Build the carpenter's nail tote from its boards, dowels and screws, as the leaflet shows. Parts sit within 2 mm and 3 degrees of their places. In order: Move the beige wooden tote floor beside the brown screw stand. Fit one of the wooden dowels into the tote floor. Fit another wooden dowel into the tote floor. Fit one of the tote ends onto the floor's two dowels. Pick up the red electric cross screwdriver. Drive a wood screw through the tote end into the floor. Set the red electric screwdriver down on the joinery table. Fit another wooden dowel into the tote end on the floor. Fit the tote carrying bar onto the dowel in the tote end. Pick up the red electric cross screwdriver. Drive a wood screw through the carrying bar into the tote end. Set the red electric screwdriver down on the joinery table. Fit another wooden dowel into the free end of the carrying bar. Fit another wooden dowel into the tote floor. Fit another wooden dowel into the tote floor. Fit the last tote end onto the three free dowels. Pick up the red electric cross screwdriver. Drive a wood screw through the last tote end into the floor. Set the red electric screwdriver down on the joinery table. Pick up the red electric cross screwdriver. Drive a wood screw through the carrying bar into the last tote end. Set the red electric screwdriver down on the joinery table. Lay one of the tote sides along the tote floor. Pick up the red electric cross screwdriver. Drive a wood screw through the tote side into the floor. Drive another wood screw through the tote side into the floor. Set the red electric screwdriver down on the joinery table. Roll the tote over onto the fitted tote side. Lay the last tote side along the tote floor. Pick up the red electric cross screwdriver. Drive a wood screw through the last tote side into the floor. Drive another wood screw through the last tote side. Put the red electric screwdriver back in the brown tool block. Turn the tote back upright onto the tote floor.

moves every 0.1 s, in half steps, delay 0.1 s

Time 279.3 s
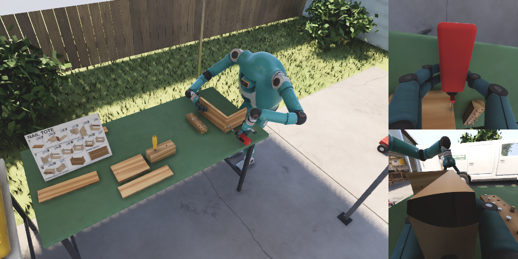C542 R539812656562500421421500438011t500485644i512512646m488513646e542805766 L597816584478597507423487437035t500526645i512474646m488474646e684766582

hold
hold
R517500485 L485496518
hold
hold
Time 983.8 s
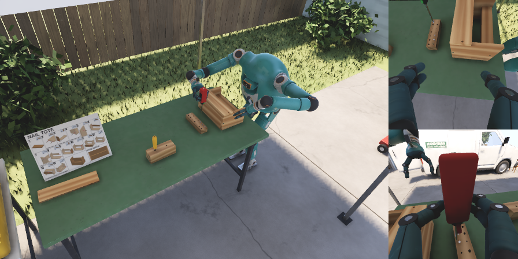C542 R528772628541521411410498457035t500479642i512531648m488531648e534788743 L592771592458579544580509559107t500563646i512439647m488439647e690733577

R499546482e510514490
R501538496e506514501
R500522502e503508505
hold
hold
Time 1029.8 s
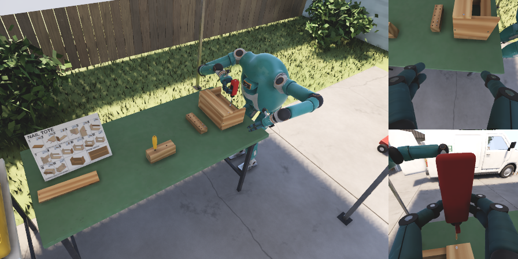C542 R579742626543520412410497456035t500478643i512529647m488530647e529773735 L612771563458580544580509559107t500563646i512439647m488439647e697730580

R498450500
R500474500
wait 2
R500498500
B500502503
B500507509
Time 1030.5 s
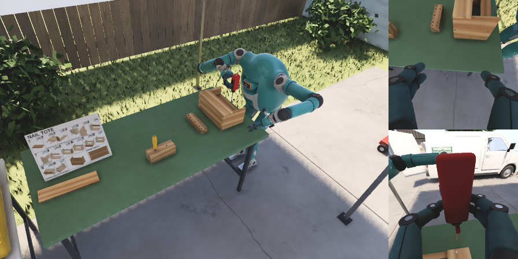C542 R579736626543520412410497456035t500478643i512529647m488530647e529768732 L612771563458580544580509559107t500563646i512439647m488439647e698730580

Rt500538478i500466487m500465487 B500512515
B499516521
B499520527
B499524533
B499528538
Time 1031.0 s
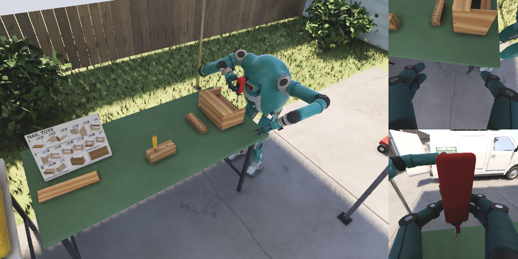C542 R590736614549519415414497449035t500478643i512529647m488530647e533769714 L628771554455580541576509565107t500563646i512439647m488439647e715730577

B498531542
B498533545
B498535547
B498537549
R500500500 B498537550
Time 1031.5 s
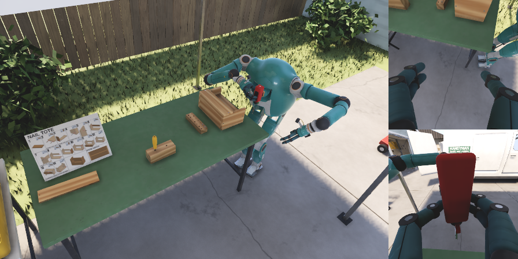C542 R619736591563520425423497436035t500478643i512529647m488530647e546769679 L666771539449580533564509576107t500563646i512439647m488439647e749730576

B497537551
B497537550
B498536549
Rt500538476 B498535547
B498533544
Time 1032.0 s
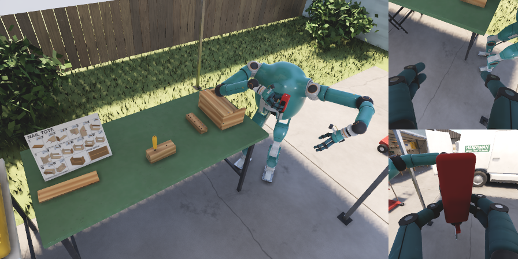C542 R655736572576520438437497422035t500478643i512529647m488530647e567769645 L711771529444580523548509587107t500563646i512439647m488439647e785730581

B498530540
B499526535
B499522531
B499518526
B500515520
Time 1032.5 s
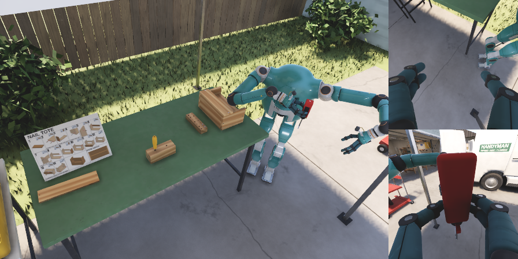C542 R684736562584520449448497415035t500478643i512530647m488530647e585769624 L745771527441580515536509593107t500563646i512439647m488439647e809730588

B500510513
B500505507
hold
hold
hold
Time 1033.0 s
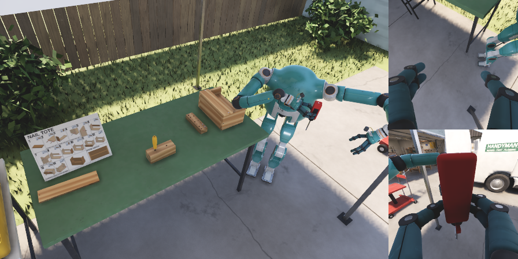C542 R691736560585520452451497413035t500478643i512530647m488530647e589769620 L754771528441580513533509594107t500563646i512439647m488439647e814730590

hold
hold
R479504503499500506500
R454510506498498514500
R428518508494498521500
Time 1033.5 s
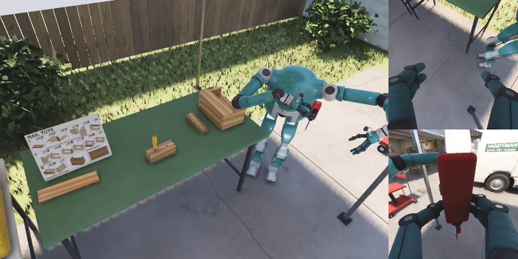C542 R688737561585522452451495413035t500478643i512530647m488530647e586768622 L754771528441580513533509594107t500563646i512439647m488439647e814730590

R411524509493498529500
R401526511494498534500
R396526513494496534500
R396530513492496533500
R396532513492496533500
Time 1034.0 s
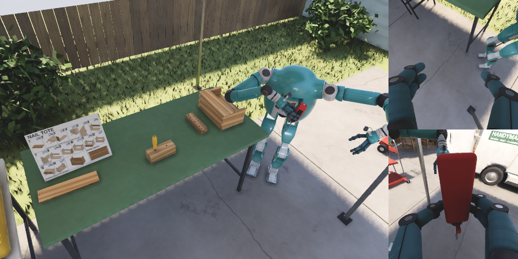C542 R662744563577541451457477413035t500478643i512530647m488530647e573763636 L754771528441580513533509594107t500563646i512439647m488439647e814730590

R399534511494496534500t500538476i500465488
R399534511496494534500
R401538511499492532500
R401540511499490532500
R401542511499490532500
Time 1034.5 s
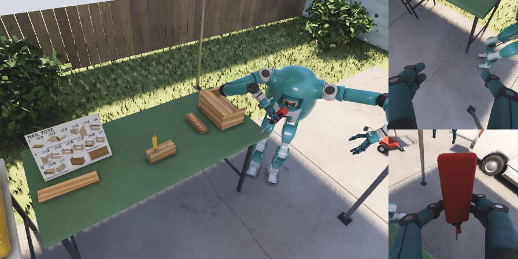C542 R634755566564561453472462412035t500479642i512530648m488530648e566760649 L754771528441580513533509594107t500563646i512439647m488439647e814730590

R403542512497492532500
R403544510497492532500
R405546510499490532500
R405546510501490531500
R405550510503488529500t500538475
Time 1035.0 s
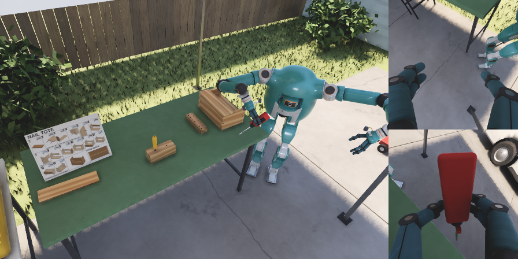C542 R608767568548576456492454412035t500479642i512530648m488530648e562758658 L753771528441580513533509594107t500563646i512439647m488439647e814730590

R407550510503488529500
R407552510503488529500
R409552511503486529500
R409554513503486529500
R409556511504488527500e497496516
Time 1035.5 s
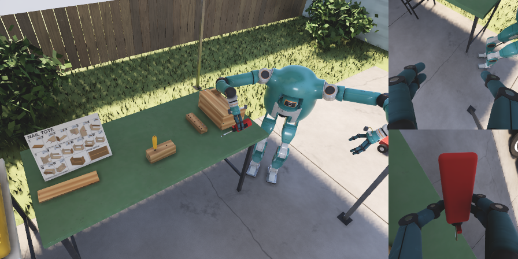C542 R582782571530588463515457411035t500479642i512531648m488531648e561758663 L753771528441580513533509594107t500563646i512439647m488439647e814730590

R411558511504488527500
R411558509505486527500
R413560510508486526500
R413560510508486524500
R413562510508486524500
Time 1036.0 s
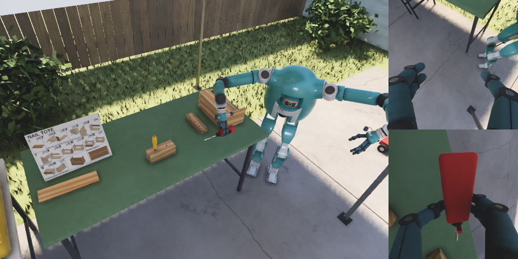C542 R557799573513595470536467412035t500479642i512531648m488531648e561760663 L753771528441580513533509594107t500563646i512439647m488439647e814730590

R415562510508486524500
R415562510508486524500
R417562508508486524500
R424558507508488524500
R444550507507492517500
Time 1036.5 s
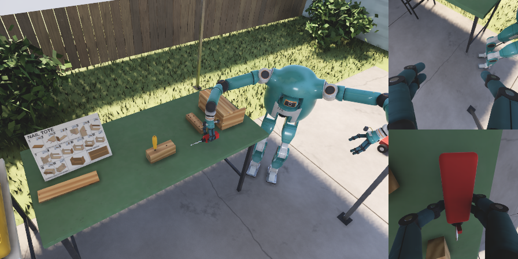C542 R533817576495597478552484416035t500479642i512531648m488531648e563764658 L753771528441580513533509594107t500563646i512439647m488439647e814730590

R465544504504494511500
R484538501
R496532501
R502524498
R502516498
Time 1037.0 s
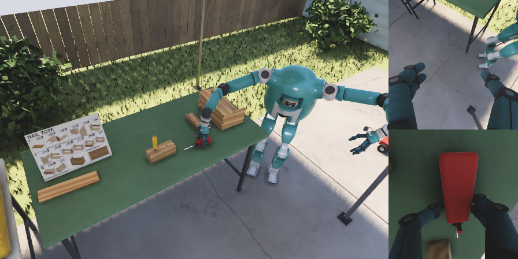C542 R526828576489597480556489418035t500479642i512531648m488531648e565768656 L753771528441580513533509594107t500563646i512439647m488439647e814729590

R502514500
hold
R502512500502500500500
hold
hold
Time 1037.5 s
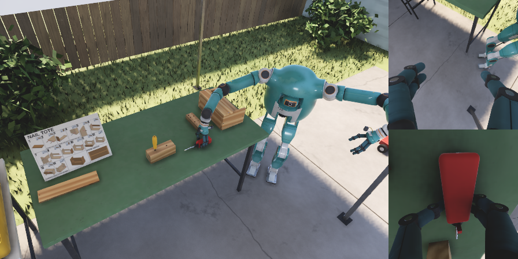C542 R526828576489597479556489418035t500480642i512531648m488531648e565768656 L754771528441580513533509594107t500563646i512439647m488439647e814730590

R502514498t500530484i500472492m500472492
Rt500511496i500490499m500490499
Rt500499500i500501500m500501500
Rt500498500i500502500m500502500
Rt500498500i500503500m500503500
Rt500497500i500504500m500504500
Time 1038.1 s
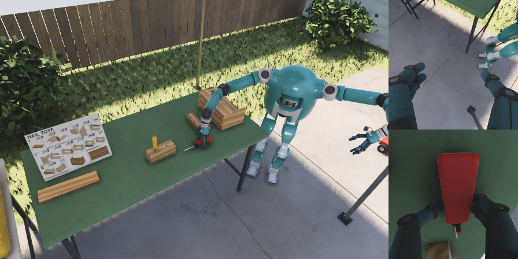C542 R526829576489597479556489418040t500477642i512533648m488533648e565768656 L754771528441580513533509594107t500563646i512439647m488439647e814730590

R502506500t500485502i500511499m500510499
Rt500481503i500512499m500508499
Rt500484503i500511499m500505499
Rt500485503i500502499m500501499
Rt500487502i500498500
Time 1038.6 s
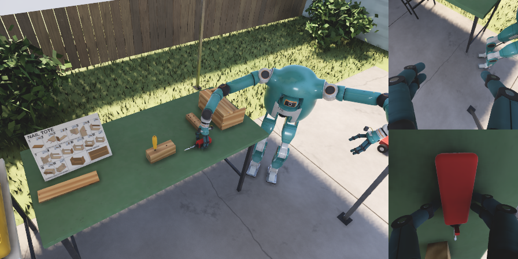C542 R527828575488597479557489418062t500464644i512544647m488542647e565768655 L754771528441580513533509594107t500563646i512439647m488439647e814730590

Rt500487502
Rt500488501
Ri500499500
Ri500499500
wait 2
R497496506
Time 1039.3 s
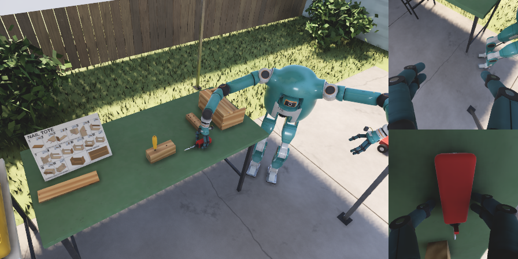C542 R527828575488597480557490418068t500457646i512541647m488541647e565768655 L754771528441580513533509594107t500563646i512439647m488439647e814730590

R497476506
R500452500t500499500
R502438498t500506500
R502434500t500507500
R500438500t500506500e493466503
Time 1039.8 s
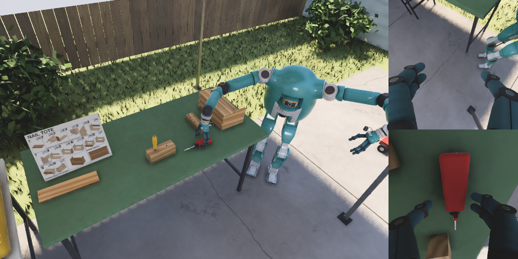C542 R526818576488597480556490418071t500453646i512541647m488541647e563763656 L754771528441580513533509594107t500563646i512439647m488439647e814730590

R500448500
R500460500
R500478500
hold
hold
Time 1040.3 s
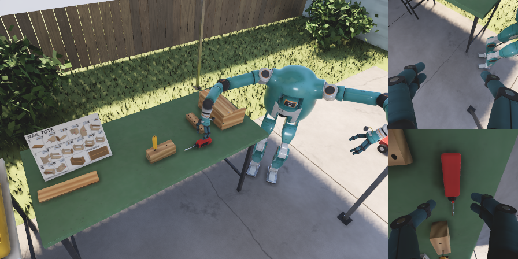C542 R526807576489597480556490418067t500458646i512541647m488541647e563758656 L754771528441580513533509594107t500563646i512439647m488439647e814730590

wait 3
B500497497
B500494492
B500489487
B500485482
B500481477
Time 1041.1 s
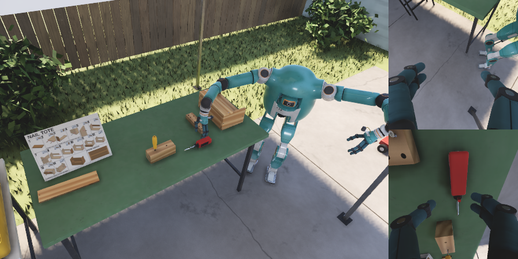C542 R521807582488597480554490416067t500458646i512541647m488541647e558758663 L747771528441580514535509593107t500563646i512439647m488439647e807730588

B500477473
B499474469
B499471465
B499468461
B499466458
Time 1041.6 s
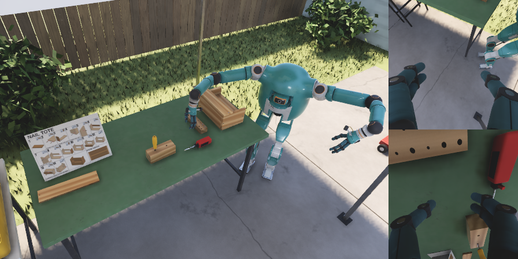C542 R499807609486597482544490411067t500458646i512541647m488541647e545758687 L717771529443580521546509588107t500563646i512439647m488439647e783730582

B499465456
R500500500 B499463455
B498462454
B498462454
B499462454
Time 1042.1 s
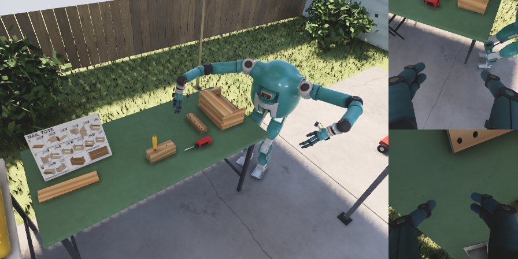C542 R473807653483597484528490405067t500458646i512541647m488541647e531758722 L674771537448580530560509579107t500563646i512439647m488439647e748730578

B499463455
B499465457
B499467459
B499469462
B499471465
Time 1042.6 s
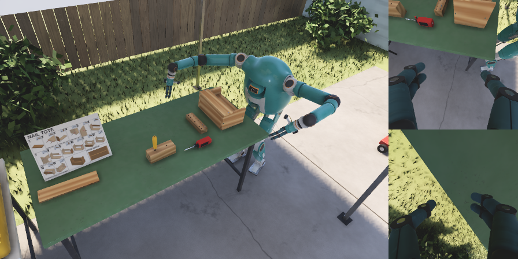C542 R456807699481597487513490401067t500458646i512541647m488541647e524758757 L635771552453580538572509569107t500563646i512439647m488439647e715730580

B499474469
B500478473
B500482477
B500486482
B500490488
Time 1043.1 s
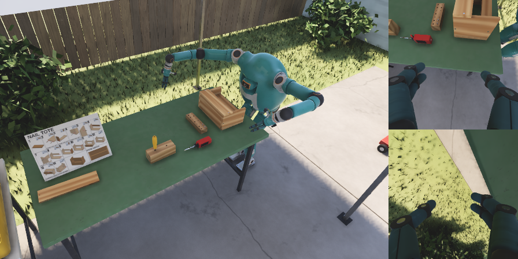C542 R448807730480597489502489401067t500458646i512541647m488541647e523758778 L612771565458580543579509561107t500563646i512439647m488439647e695730584

B500494493
hold
hold
hold
hold
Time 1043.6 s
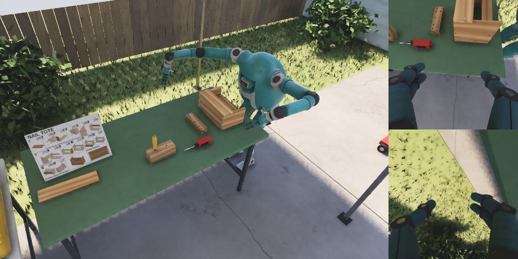C542 R448807735479597490500490401067t500458646i512541647m488541647e523758781 L608771567458580544580509559107t500563646i512439647m488439647e693730584

hold
R519500495490496496500t500502500i500498500m500498500 L503492494513500508500t500497500i500502500m500502500
R542500491481492493500t500505500i500495500m500495500 L508486489526500517500t500488500i500510500m500510500
R559500488473488489500 L511482486529500519500t500488500i500511500m500511500
R567502485469486489500t500505500i500495500m500495500 L511482486531500520500i500511500m500511500
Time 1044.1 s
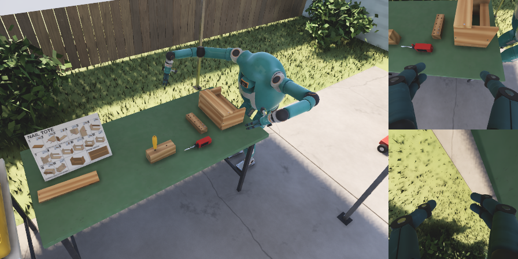C542 R454807734483597480504481402061t500460646i512539647m488539647e526759789 L609769566452570553579508560095t500556646i512444647m488444647e693731584

R572502484468486486500t500501500i500499500m500499500 L509482485531500520500t500495500i500511500m500511500
R572500484466486486500t500510498i500493499m500493499 L509482485531500520500t500496500i500511500m500511500
R572500484466486486500t500503500i500497500m500497500 L506482487531500520500t500495500i500511500m500511500e490542490
R570502484468486486500t500510498i500492499m500493499 L506486489531500520500t500493500i500511500m500511500e492564488
R570502482468486486500t500498500i500501500m500500501 L508490491531500520500t500492500i500505500m500505500e490576488
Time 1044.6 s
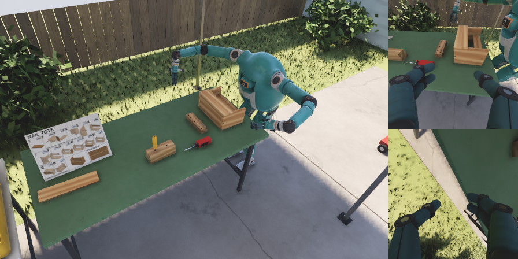C542 R473807729499587451512452413048t500468645i512533646m488533646e534762804 L611763563442543569578506562070t500547646i512460647m488460647e690741581

R572504482466484486500i500501500m500501500 L508488491531500521500t500492500i500505500m500505500e489576492
R572502484466484488500 L507488493531500521500t500491500e490574498
R574510482466486486500 L504500499531500520500t500492499i500509499m500509499e490574500
R570500482466486486500 L502498502521502522500t500498500i500501500m500501500
R572502482468484486500 L500500510508502524500t500498500
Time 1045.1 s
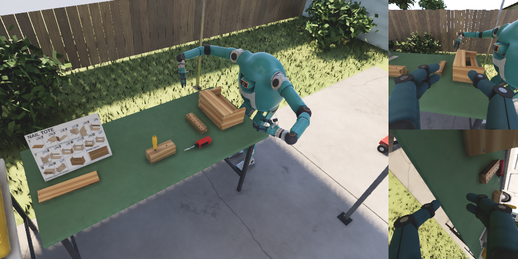C542 R493807724517567428515426434049t500466645i512533646m488533646e543769813 L612760562436510576577503564049t500535646i512469647m488469647e688760581

R574506482468484486500 L496514524495504528500e507552509
R574504482466486486500 L492524535485504530500e510558514
R572504482466486486500 L489534543479504529500e509564518
R572504482466486488500 L486538548477504529500e504570523
R572508480468484486500 L485546550479504529500e500576526
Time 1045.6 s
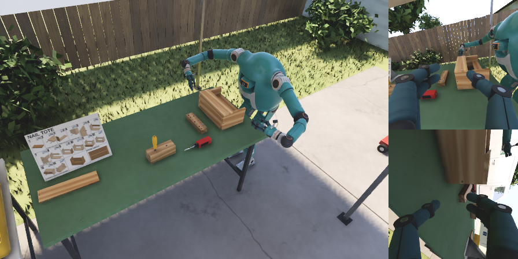C542 R514807719534540415512408462050t500466645i512533646m488533646e553784816 L610766570438502578575529559050t500534646i512467647m488467647e690776585

R572504480468484486500 L485542550479504531500e502564525
R574504480468484486500 L485542550479504531500e504552525
R572504480468486486500 L485542550479504529500e502548525
R562504482471488489500 L487542551479504529500e502546527
R549504486477490492500 L485544550479504531500
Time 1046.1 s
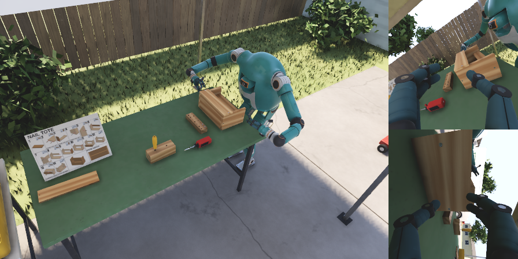C542 R534808714549508413503400492050t500466645i512533646m488533646e563799812 L606777584441501580565560547050t500534646i512467647m488467647e690791592

R528500493487494496500 L485542550479504531500
L485542550479504531500
L486542548480504531500
L486542548481504529500
L485542550481502529500
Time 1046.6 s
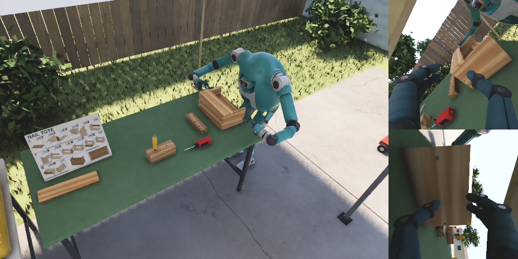C542 R539808713552500415500400500050t500466645i512533646m488533646e565802811 L602789597443500582545584531050t500534646i512467647m488467647e688804601

L487542553480502531500
L487542551480504531500e497530530
L485542550480504531500e500524524
L485542550480504531500
L486542548480504531500
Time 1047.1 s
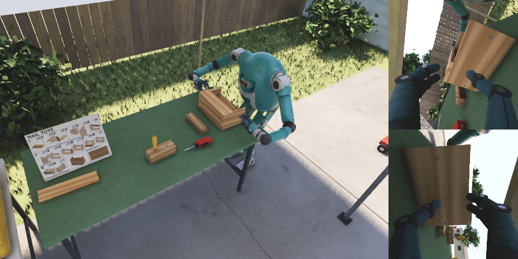C542 R539808713552500415500400500050t500466645i512533646m488533646e565802811 L598800611446500584519597512050t500534646i512467647m488467647e687813609

L489536543483502528500
L490530535486502522500
L494518521492502513500
hold
hold
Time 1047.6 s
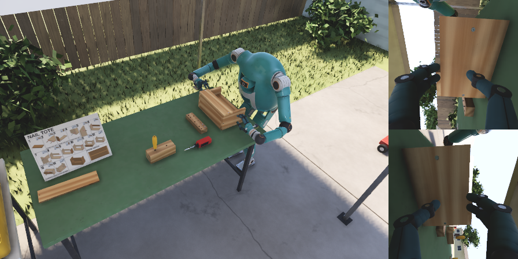C542 R539808713552500415500400500050t500466645i512533646m488533646e565802811 L596808620448500585499600500050t500534646i512467647m488467647e685818615

hold
hold
hold
L500500498
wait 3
Le508490491
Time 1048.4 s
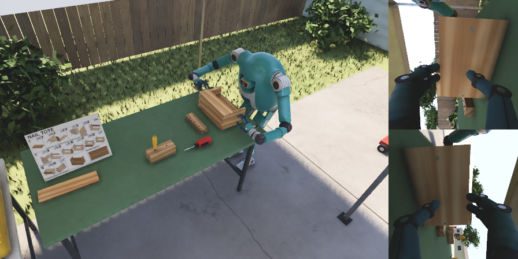C542 R539808713552500415500400500050t500466645i512533646m488533646e565802811 L596808620448500585500600500050t500534646i512467647m488467647e685817615

Le520476475
Le531464463
Le529458458
Le525456460
Le521454463
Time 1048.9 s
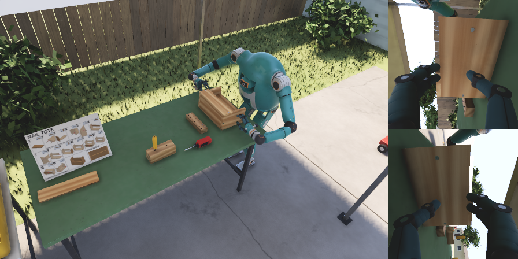C542 R539808713552500415500400500050t500466645i512533646m488533646e565802811 L596808620448500585500600500050t500534646i512467647m488467647e692808606

Le515468474
hold
hold
hold
hold
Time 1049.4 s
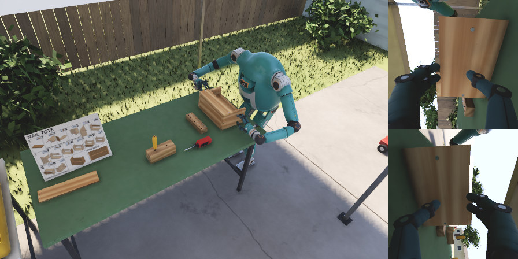C542 R539808713552500415500400500050t500466645i512533646m488533646e565802811 L596808620448500585500600500050t500534646i512467647m488467647e693804603

R508514489 L492516509
R514526478500500498500 L485530518
R517532470e503516484 L482536523
R515528470e500514486 L482532523498500500500
R514518476e502512488 L484520522
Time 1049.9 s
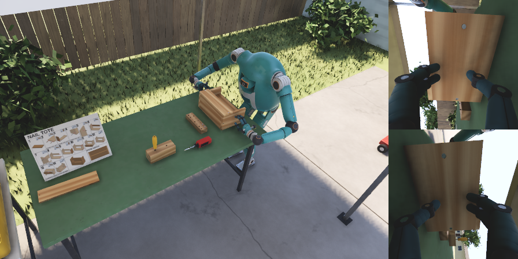C542 R542814707552499415499400500050t500466645i512533646m488533646e566806808 L593815624448500585500600500050t500534646i512467647m488467647e690808605

R513506482e501508492 L487508518
R511500486e501504494 L489502516
R508500487e499504496 L492500513
R511502484m500500501e499504494 L491500517
R514502480t500499501i500501501 L488500522
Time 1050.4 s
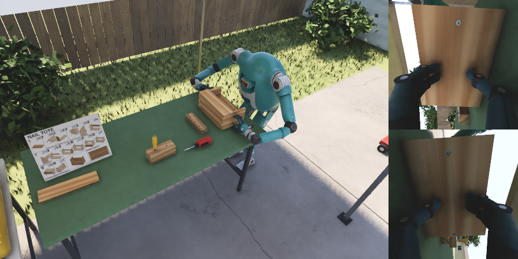C542 R543814705552499415499400501050t500467645i512533646m488533646e566807807 L591816626448500585500600499050t500534646i512467646m488467646e689809606

R514500478
Li500500501
Ri500501502
Rm500500502 Lm500501501
L488498522i500501501
R514490478 L488490522
R514480478502498498500t500498501i500501502m500500502 L488480522502500498500
R510470475508498489500t500499501 L486470520508500489500t500499500
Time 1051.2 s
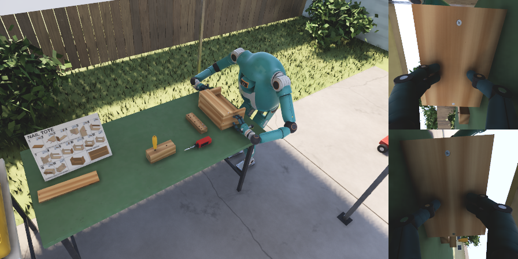C542 R543814705552499414499400500049t500464645i512530646m488531646e566806807 L590815626447501585500600499050t500536646i512469646m488469646e690808606

R509464473512498480500t500501501i500505502 L486464520514502480500t500497500i500497502m500497502
R507462473515498474500t500503501i500507502m500506502 L485462518519502475500t500495500i500495503m500495502e495480479
R507462471515498470500t500505500i500509502m500508502 L485462518521500473500t500493500i500493503m500493502
R505462470515498470500t500506500i500511502m500509502 L485464516521500473500t500492500i500492503m500492502
R507466471515498470500t500507500i500512503m500510502e470478495 L483468517519502473500t500491500i500491503m500491502
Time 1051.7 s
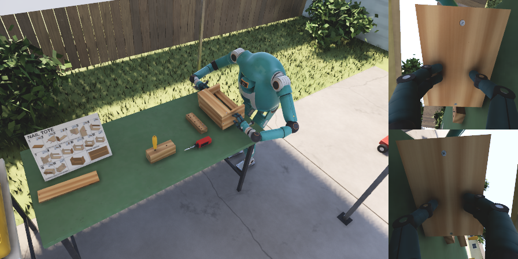C542 R541806703552500415478403486049t500462646i512528646m488528646e560801808 L589807624446501584522597513050t500539645i512472646m488472646e691802600

R505470470515498470500i500512503m500510502 L483472517519502473500t500491500i500490503m500490502
R507472471515498470500t500507500i500513503m500511502 L485474518519500473500t500491499
R507476471515498470500e482498487 L485476518519500471500i500491502m500491502
R507476471517498470500i500512503m500510502e487506482 L483476517519502471500t500493500e488494490
R505480470517498470500i500511502 L485480518519502473500e484504497
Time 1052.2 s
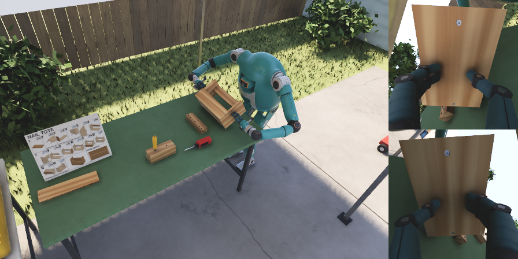C542 R538801700553500415452417470049t500467646i512533646m488533647e555797807 L587802622445501584547583530049t500533645i512466646m488466646e690798597

R507482471517498472500e487502482 L485482518519504473500t500496500e487500496
R509488471517498472500t500501500m500506501e489508480 L484486520519504473500e485494491
R507488471517498472500t500499500i500507502e487504482 L484486520517504472500t500499500i500496502m500496502e485498495
R507490471517498470500m500504501 L485490518517504470500i500497502m500498502e484508499
R507492471517496470500t500497501i500506502m500503501e485502481 L485492518519504473500t500501501i500498502e482506499
